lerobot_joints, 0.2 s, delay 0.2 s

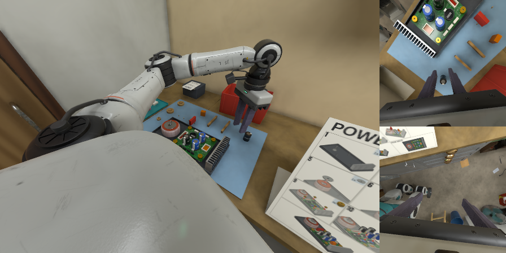R joints 30 116 -6 120 123 -100 24, 275 -416 217, 0 0 -100, 0 -100 0, 128. L joints 92 50 -80 92 -88 101 23, 491 284 96, -1 0 -100, 33 94 -1, 38. Torso joints 362. Base. Head 58 42. Camera 115 70 438, 40 63 -67, 84 -54 0
{"right_j1.pos": 29.9, "right_j2.pos": 116.2, "right_j3.pos": -6.1, "right_j4.pos": 119.5, "right_j5.pos": 123.0, "right_j6.pos": -99.9, "right_j7.pos": 24.0, "right_grip.pos": 100, "left_j1.pos": 92.0, "left_j2.pos": 50.5, "left_j3.pos": -80.4, "left_j4.pos": 92.4, "left_j5.pos": -87.7, "left_j6.pos": 101.4, "left_j7.pos": 23.0, "left_grip.pos": 29, "t1.pos": 361.8, "forward.pos": 0.0, "left.pos": 0.0, "turn_left.pos": 0.0, "pan.pos": 57.5, "tilt.pos": 42.0}

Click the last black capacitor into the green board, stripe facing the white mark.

{"right_j1.pos": 30.0, "right_j2.pos": 116.2, "right_j3.pos": -6.1, "right_j4.pos": 119.6, "right_j5.pos": 123.0, "right_j6.pos": -99.9, "right_j7.pos": 24.0, "right_grip.pos": 100, "left_j1.pos": 89.9, "left_j2.pos": 41.6, "left_j3.pos": -81.7, "left_j4.pos": 80.4, "left_j5.pos": -91.2, "left_j6.pos": 98.0, "left_j7.pos": 13.0, "left_grip.pos": 29, "t1.pos": 361.9, "forward.pos": 0.0, "left.pos": 0.0, "turn_left.pos": 0.0, "pan.pos": 57.4, "tilt.pos": 42.0}
